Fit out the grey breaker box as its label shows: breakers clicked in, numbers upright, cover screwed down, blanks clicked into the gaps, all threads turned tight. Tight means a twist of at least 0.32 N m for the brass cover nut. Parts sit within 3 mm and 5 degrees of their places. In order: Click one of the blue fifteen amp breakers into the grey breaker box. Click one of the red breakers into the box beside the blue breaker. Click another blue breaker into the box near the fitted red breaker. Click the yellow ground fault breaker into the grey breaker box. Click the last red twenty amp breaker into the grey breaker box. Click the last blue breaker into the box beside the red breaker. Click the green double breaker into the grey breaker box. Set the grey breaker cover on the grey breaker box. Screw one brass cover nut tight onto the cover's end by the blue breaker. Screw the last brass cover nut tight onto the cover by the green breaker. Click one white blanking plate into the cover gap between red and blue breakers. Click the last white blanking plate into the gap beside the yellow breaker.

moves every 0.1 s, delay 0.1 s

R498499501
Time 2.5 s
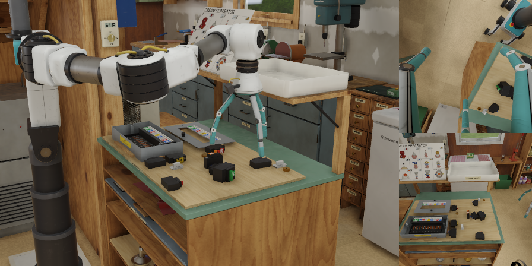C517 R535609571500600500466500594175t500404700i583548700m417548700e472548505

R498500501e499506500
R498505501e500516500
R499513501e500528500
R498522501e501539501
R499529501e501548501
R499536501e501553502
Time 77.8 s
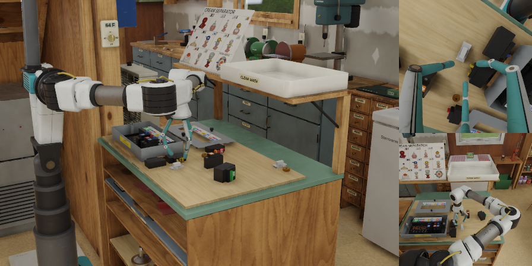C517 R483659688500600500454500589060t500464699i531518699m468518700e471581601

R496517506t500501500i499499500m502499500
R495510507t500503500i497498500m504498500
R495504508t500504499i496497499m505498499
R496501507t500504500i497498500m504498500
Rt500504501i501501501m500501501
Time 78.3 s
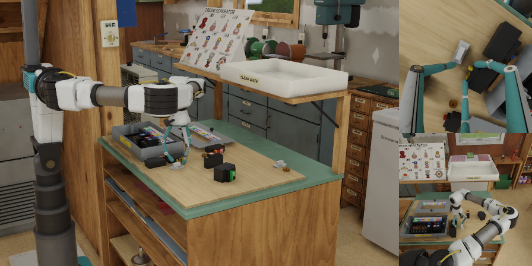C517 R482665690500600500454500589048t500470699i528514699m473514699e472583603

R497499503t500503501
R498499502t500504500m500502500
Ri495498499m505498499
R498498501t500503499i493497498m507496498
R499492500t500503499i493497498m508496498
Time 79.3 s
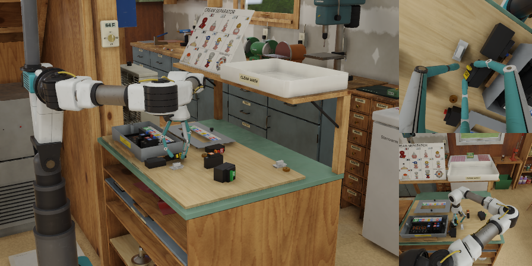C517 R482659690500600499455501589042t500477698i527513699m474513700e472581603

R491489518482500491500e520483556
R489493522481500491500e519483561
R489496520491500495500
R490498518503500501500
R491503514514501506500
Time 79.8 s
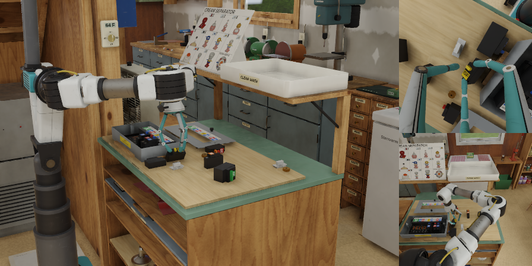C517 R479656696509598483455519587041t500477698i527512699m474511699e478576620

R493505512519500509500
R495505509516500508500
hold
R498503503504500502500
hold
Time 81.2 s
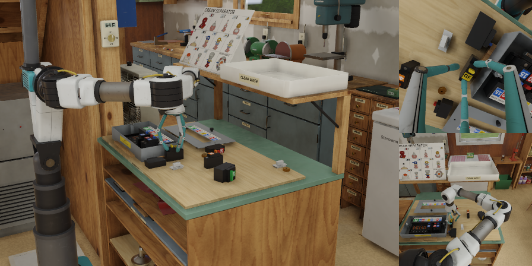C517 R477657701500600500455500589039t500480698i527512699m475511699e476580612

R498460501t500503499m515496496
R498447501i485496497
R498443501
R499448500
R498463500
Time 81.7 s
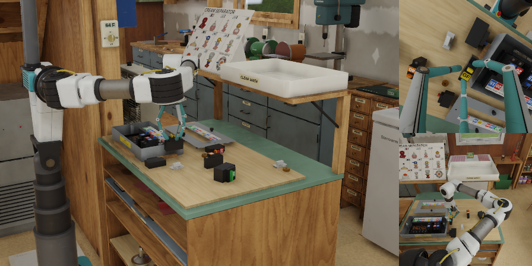C517 R477644701500600500455500589035t500484696i527510699m475509699e475575612

hold
hold
hold
R499498501
hold
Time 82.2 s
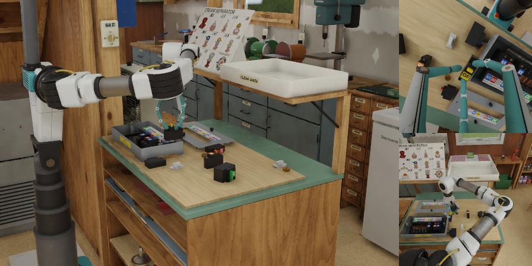C517 R477635701500600500455500589035t500484696i527510699m475509699e475572613

R498498502500498500500
R494498506500489500500
R489498512501476500500e502498505
R482498520502461500500
R477497526502448500500
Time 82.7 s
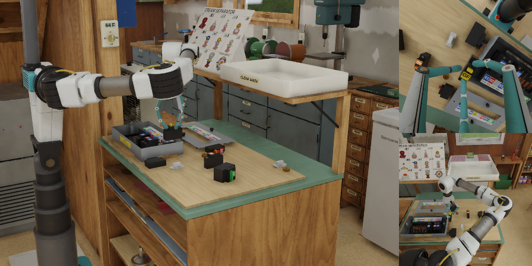C517 R476635702500600500447500585035t500484696i526510699m475509699e475572614

R473497529502440500500
R472497531502436500500
R472497532503434500500
R471497533503434499500
R471497533504433499500e506504528
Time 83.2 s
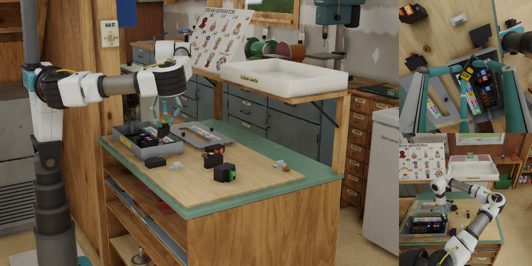C517 R467634712498600502403498526035t500484696i527510699m475509699e478572624

R471497533504433498500e505503528
R471497532504433498500e504503529
R472496532504433498500e503502531
R471497532504434498500
R471498533504434497500
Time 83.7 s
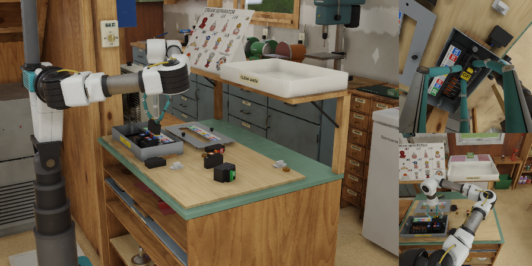C517 R455633726497600505424501435035t500484696i527510699m475509699e480573639

R471498533505433497500
R471497533505433496500
R472497531505435496500
R474498530505439496500
R477501526505446497500
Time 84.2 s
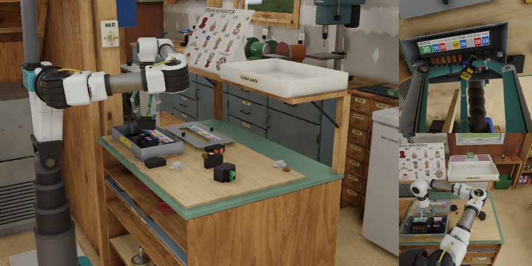C517 R445633737495600507492507401035t500484696i527510699m475509699e480575650

R481507521504456497500
R487519513503470498500
R492531506
R497538501
R499540499
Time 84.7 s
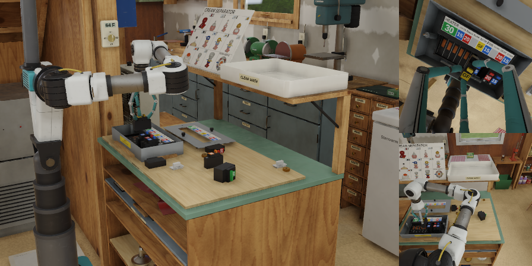C517 R438639745494599509547511412035t500484696i527510699m475509699e479581658

R500533498
R499527498
R499519498
R499514499
R499512500
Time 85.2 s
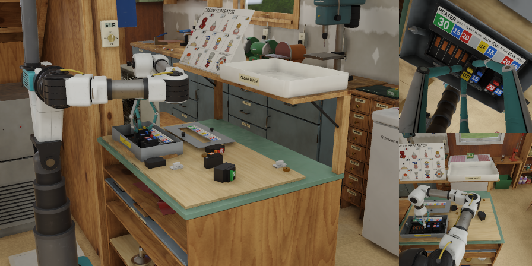C517 R439651744494599509548511413035t500484696i527510699m475509699e479587657

R499513500e500504498
R498512500
R498510500
R498511501
R499513501
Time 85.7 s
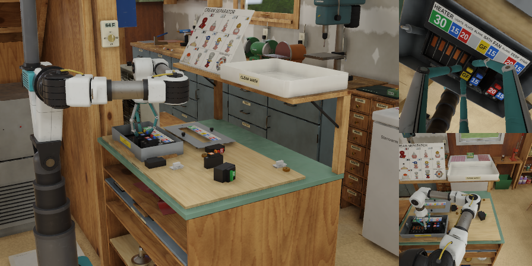C517 R439654743494599510548511413034t500484696i527509698m475508698e480587656

hold
hold
hold
hold
hold
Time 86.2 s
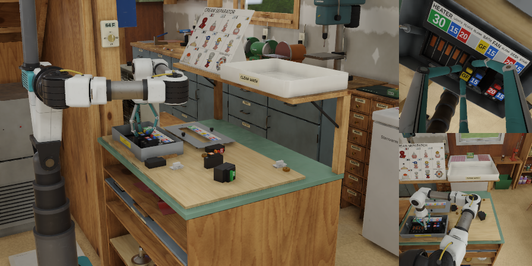C517 R439654743495599510548511413034t500484696i526508697m474507697e479587657

hold
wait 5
R498503502i486498499m514498499
R498496502t500495501i491501500m509501500
R498495502t500486503i500506502m500506502
R498495501t500482503i504508502m495509502
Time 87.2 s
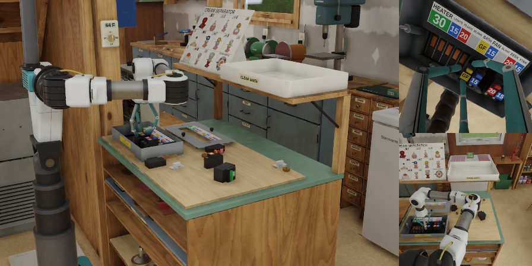C517 R439654744494599509548511413037t500480697i526509698m474508698e479587657

Ri505508502m496509501
R498497499i505507501m497508500
Ri502503500m499502500
Ri500500499
Ri499499500
hold
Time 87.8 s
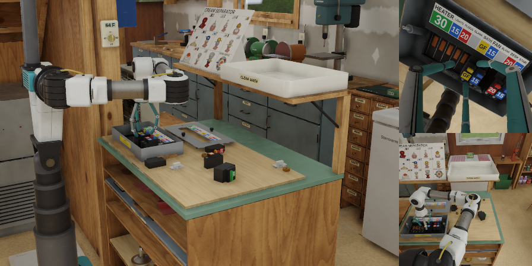C517 R439653744494599509547511413058t500465700i531518700m469518699e480587656

R499497500t500497500i503501500m498501500
R501485500500501500500t500491500i507504500m493504500
R505471499500503499500t500488500i510505500m490506500
R520463496501511497500t500492500
R536465491502520495500i504502500m496502500
R555475486503531494500
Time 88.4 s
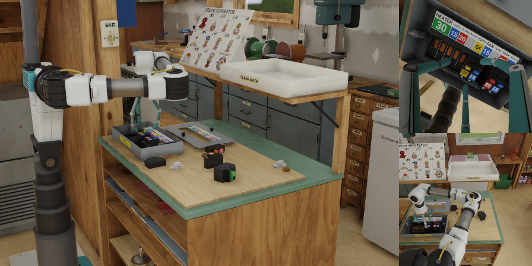C517 R442646743496599510543511410081t500453700i540523700m460524699e480583656

R568486483505538493500
R576494481506542493500
R579498481508543493500
R580499480510544493500
R581500480511544493500
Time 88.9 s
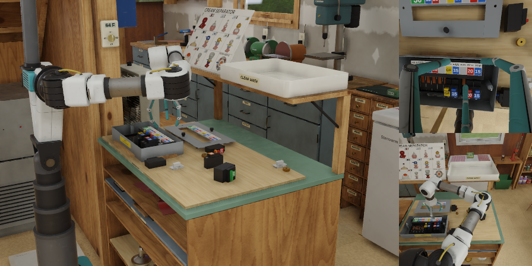C517 R470641738510598516496517401082t500453700i541523700m459524699e480579642

R580500480513543494500e496503462
R581500480514543494500e495503464
R580500480516542494500
R578501481517540495500
R569508483516535496500
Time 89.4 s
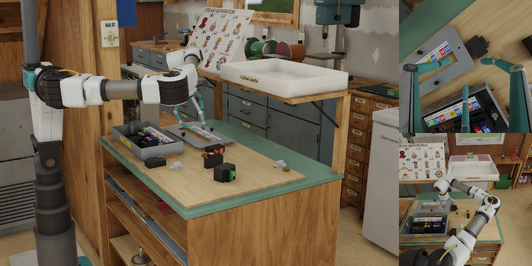C517 R506641731530593523442537427082t500453700i541523700m459524699e479581626

R557517486514529497500
R538525490510520497500
R521527495506512498500
R508521498
R502512500
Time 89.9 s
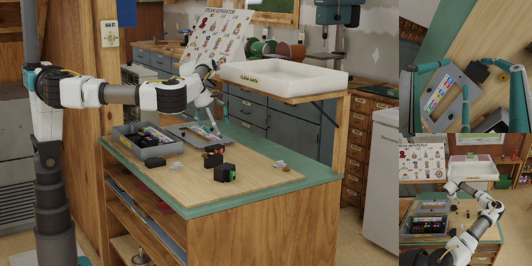C517 R522649727539589526426546451082t500453700i541523700m459524699e478587621

hold
hold
hold
R499511501
R499522502500499500500
R500531503
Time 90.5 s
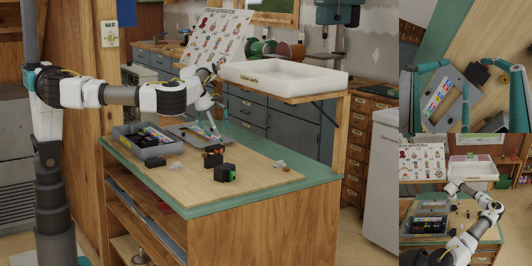C517 R522651727539588526426547452082t500453700i541523700m459524699e478587621

R501532503t500501500i499500500m501499500
R502525502t500506499i493496499m507496499
R501517501t500502500i498499500m502499500
R499509501t500506500i495497500m505497500
R498504500t500510500i492496500m507496500
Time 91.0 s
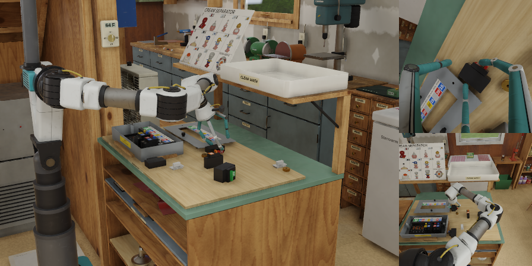C517 R523662728539589526426546451073t500457699i537521699m463521699e478592622

R497502500t500503500i496498500m504498500
R497501499t500507499i490494498m511494498
R497500499t500510498i484491497m517491497
R497500499t500512497i482491496m518491496
hold
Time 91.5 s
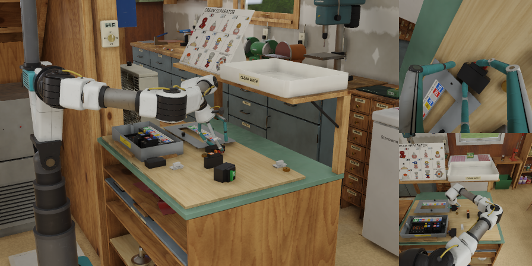C517 R523663728539588526426547451056t500469698i532515699m468516699e478593622

hold
Rt500492503i496504501m504504501
Ri495505501m505505501
Ri494505501m506505501
Ri492503500m507503500
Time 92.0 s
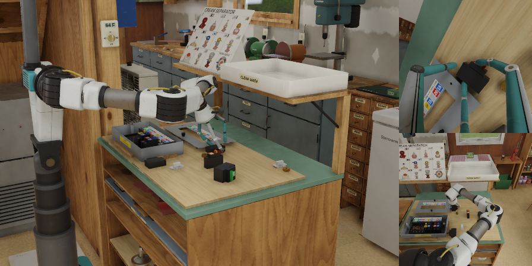C517 R523663728539588526426547451057t500468699i533516700m468516700e478593621

Rm508502499
Ri491501499m508501499
R498499500i490500499m509500499
R498490500i489500498m510500499
R498478500i488500498
R497460500500499499500i488499498m511499498e501481497
R494446498500498499500i487497498m512497498
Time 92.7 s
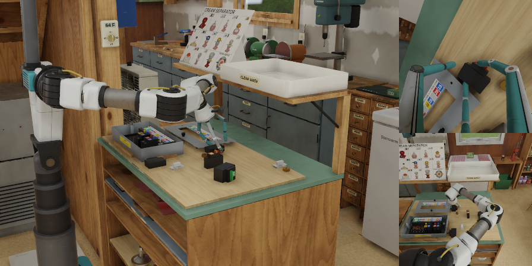C517 R522660727539589526426546451059t500467699i532519700m467519701e478591621

R483444491499492500500i487497497m513497497
R470451483499486501500i486496497m514496497
R457466473499479501500m515496497
R447480467499475501500i485496497
R442492463500472501500m516496497
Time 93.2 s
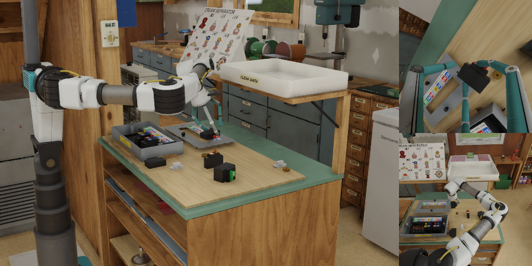C517 R516644724535589530432546443058t500467699i532518700m468518700e476585614

R441500464500472500500i484496496m517495496
R447514468501475500500i483495496m518495496
R457528475501479500500
R471541484501486500500i482496496m519496496e481513471
R484547492i481496496m520496496
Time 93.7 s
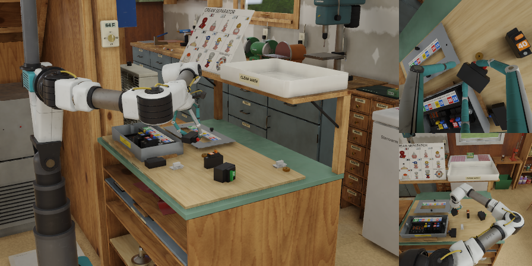C517 R495645711524588540456547424057t500467699i532517700m468517700e467587594

R492542497m520495496
R496534499i480496496m521495495
R497525500i479496496
R498518500m522495495
Ri478496495m523495495
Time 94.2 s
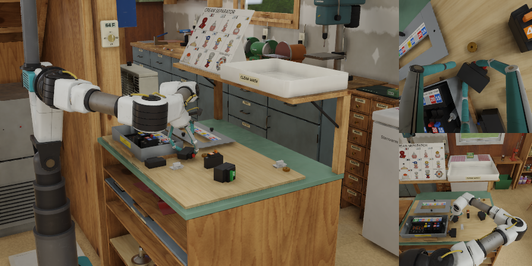C517 R491661708521588542461547421057t500467699i532517700m468517700e465592590

R499505501
Ri477496495m524495495
Ri476496495
Rm525496495
Ri475496495m526496495
Rt500496500i478498496m522499495
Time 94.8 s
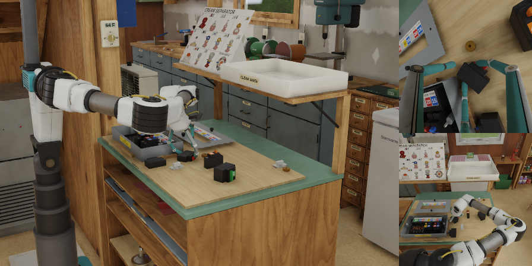C517 R491663709521588542461547421056t500467699i532516699m469516700e465593590

Rt500490500i483502496m517503496
Rt500488500i487505497m513505497
Ri489506497m511506497
Ri490506498m510506498
R498499499i491505499m509506499
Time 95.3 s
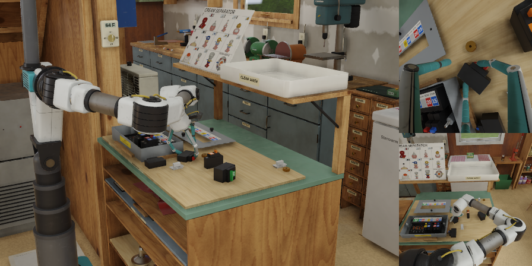C517 R491663709521588543461547421068t500455699i532519698m468519698e465593590

Ri492505499m507505499
Ri494505500m506505500
Ri495505500m504505500
Ri496505500m503505500
Ri498504500m502504500
R498498499t500503500i498499500m502499500
R498486499t500505501i501498501m499497501
R498470500499501501500i502498501m498497501
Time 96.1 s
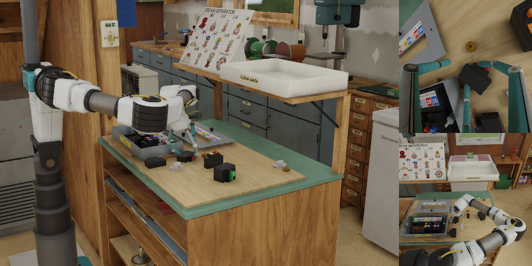C517 R491663709521588542461547421071t500455699i533523699m467524699e465593590

R500453500499505503500t500505500
R501446499499512507500t500505499i494495499m506495499
R505454497498524513500t500519496i476485494m524485494e508483511
R507467495497535519500t500501500i498499500m502498500e511485517
R510481493495546523500e514488523
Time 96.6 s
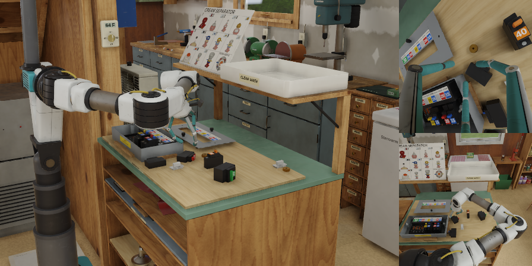C517 R492649708520590539450544425047t500468698i525514698m475515698e466588592

R511490492493554525500e516491528
R512495491492559525500e516492530
R512497491490561523500m499501500
R512498491489561519500
R511499492488558516500
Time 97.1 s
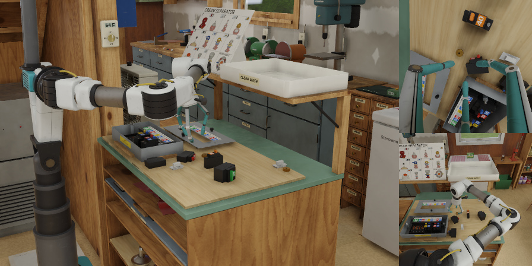C517 R496645703510597520405515474060t500463699i531518700m469518699e472584602

R509504493488552512500
R507510494490543509500
R505518496492530505500
R503523497495518503500
R500519499
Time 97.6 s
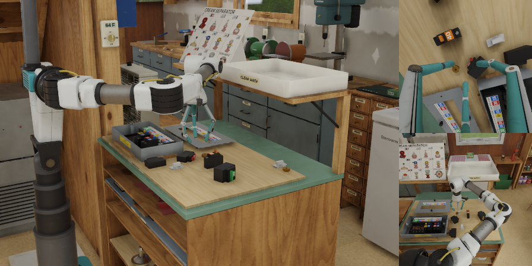C517 R499649699500600501408500540060t500463699i531518700m469518699e476584613

R499512500
hold
hold
hold
hold
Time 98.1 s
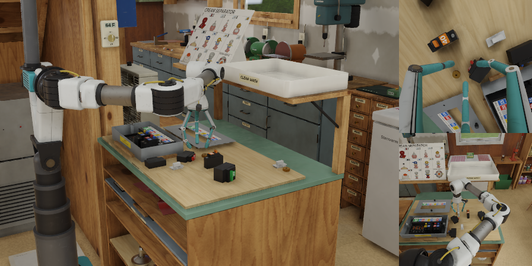C517 R500653699499600500410500544060t500463699i531518700m469518699e476585614

R498511498500501499500
R497523496
R497531496
R497531497t500502500i499499500m502499500
R495525501t500504499i495496499m505497499
R493517503t500502500i498499500m502499500
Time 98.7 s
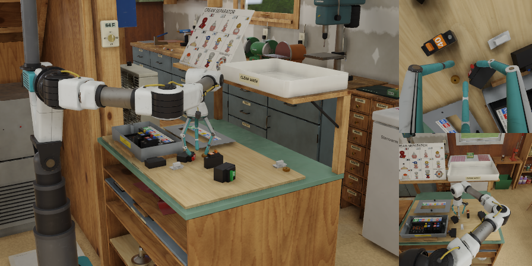C517 R499661698500600500411500545059t500464699i531518700m469518699e476588612

R491510504t500503500i497498500m503498500
R491504504t500504499i496498499m504497499e500499500
R493501504t500504500i496498500m503498500
R495499503t500504501i501501501m500502501
R496499502t500503501i501502501
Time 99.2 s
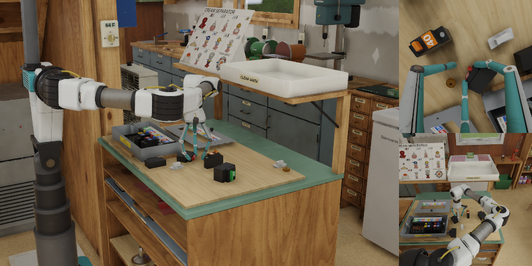C517 R497666699500600500411500545048t500470699i527514699m472513699e476590613

Rt500504500m500502500
R497499501t500503499i494498499m506498499
R498498501i493497499m507497499
R498492501t500502499i492496498m507496498
R498485501m507497499
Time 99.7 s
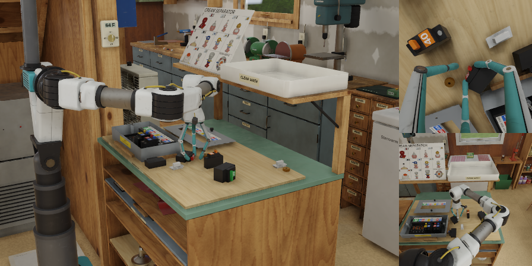C517 R496666699500600500411500545044t500475699i527514700m473514699e476589613

R499478500
R498475501499500499500
R493478503496500494500
R487483507493500487500
R481489510490500482500i493499499
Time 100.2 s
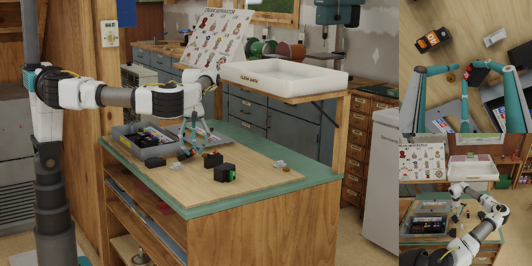C517 R496659699501600499411502545042t500476698i526512699m473513700e476587613

R478493512490500481500
R479496511496500491500
R482499509502500504500i493499499
R484502508508500514500m506500499
R486505507510500519500
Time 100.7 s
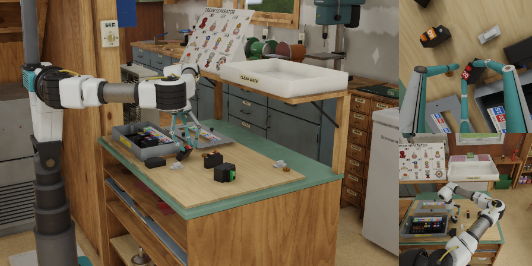C517 R490656702518598491413520544041t500476698i527511699m474511699e478584620

R490505505508500515500
hold
hold
hold
hold
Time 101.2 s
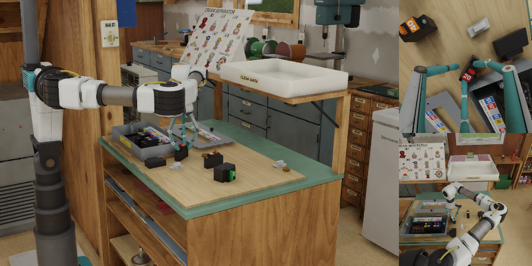C517 R486657705501600500411501545042t500476698i527512699m474512699e477587617

R499502500
hold
hold
hold
R499501500
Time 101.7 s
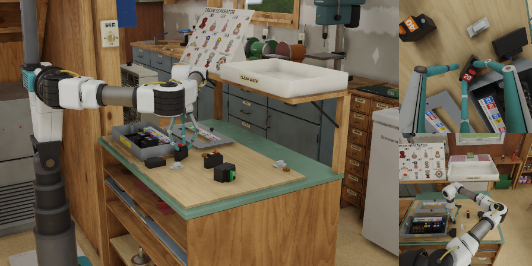C517 R485657705501600500411501545042t500476698i526512699m474512699e477587617

R498498501t500504500i488496498m511497498
R498489501t500507498i485494496m515494496
R498477501t500506498i484494496
R498460501
R498447500t500501500
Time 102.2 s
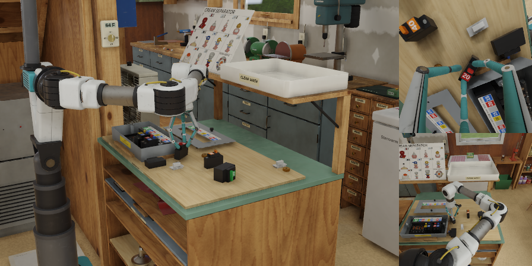C517 R485652705501600500411501545035t500483696i526509699m474509699e477585617

R498444500e500477502
R498449500e499476500
R499463500e499482500
Re499490499
hold
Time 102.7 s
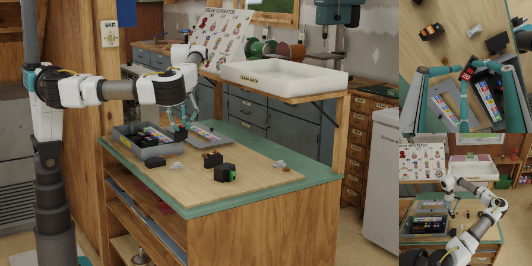C517 R485635705501600500411501545035t500484696i525509699m474509699e477577618

hold
R498498501
hold
R497498502500498500500
R490498509500488500500
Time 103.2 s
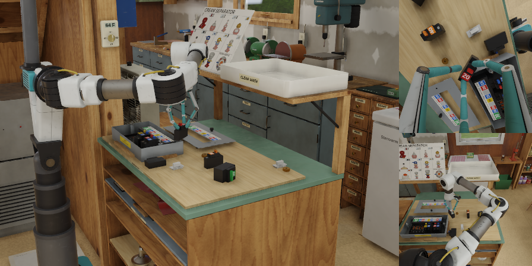C517 R485635705501600500411501545035t500484696i525509699m474509699e477577618

R481498518501475501500
R470498529501459501500
R461497538502447501500
R456497544502439500500
R452496547503435500500
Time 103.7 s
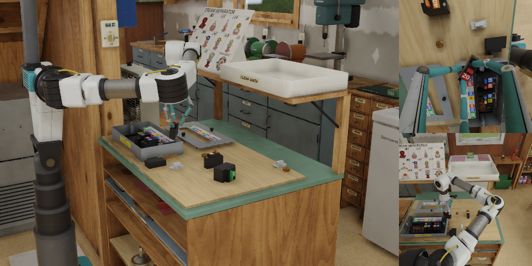C517 R475635715499600501400499496035t500484696i525509699m474509699e479578627

R451496548503433500500
R451496547503432500500
R451497547503432500500
R451497547504432499500e500501549
R451497548504432499500
